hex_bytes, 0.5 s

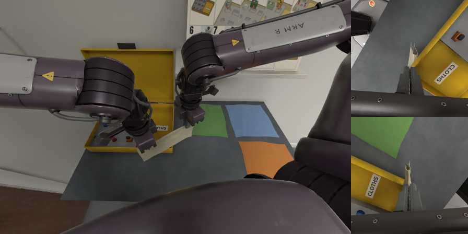R 47 393 267, 1 100 0, 50 0 -86, 2. L -101 393 178, 0 100 0, -51 0 86, 2. Base. Head -15 52. Camera 597, 0 79 61, 100 0 0

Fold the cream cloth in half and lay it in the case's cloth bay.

7F98027FE800800800FFF8077FE7FF800800800FFF86883FA74800800
